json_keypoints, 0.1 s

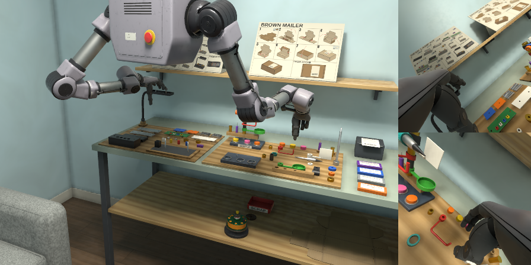R 580 -329 891, 0 0 -100, 94 35 0, 41, tips 15 19 124, 23 75 125, 5 75 125, -11 40 66, -27 38 60. L 340 310 1030, 50 0 -86, -86 0 -50, 96, tips 15 12 123, 26 -105 124, 5 -106 125, -16 -106 122, -40 -102 103. Base. Camera -918 -842 1377, 78 55 -30, 58 -81 2
{"right": {"points": [580.0, -329.5, 1011.2, 551.1, -339.9, 891.2, 608.4, -318.9, 891.1], "thumb": [15.2, 18.7, 124.3], "index": [23.0, 75.0, 125.3], "middle": [5.0, 74.6, 125.3], "ring": [-11.3, 39.9, 66.2], "little": [-27.0, 37.6, 59.5]}, "left": {"points": [279.0, 309.8, 1134.1, 289.5, 310.0, 1001.2, 389.6, 309.8, 1059.7], "thumb": [15.1, 12.0, 123.1], "index": [25.9, -105.5, 124.4], "middle": [5.0, -106.2, 125.3], "ring": [-16.1, -106.3, 121.7], "little": [-39.7, -102.1, 103.2]}, "base": [0.0, 0.0, 0.000]}

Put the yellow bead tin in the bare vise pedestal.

{"right": {"points": [579.2, -329.9, 1011.0, 550.4, -340.1, 891.0, 607.7, -319.1, 891.0], "thumb": [15.3, 18.6, 124.3], "index": [23.0, 75.2, 124.8], "middle": [5.0, 74.8, 125.3], "ring": [-11.3, 39.9, 66.3], "little": [-27.1, 37.6, 60.0]}, "left": {"points": [278.7, 309.5, 1133.8, 288.9, 310.0, 1000.9, 389.2, 309.8, 1059.3], "thumb": [15.0, 12.0, 123.1], "little": [-39.7, -102.0, 103.2]}, "base": [9.7, -5.2, 0.083]}
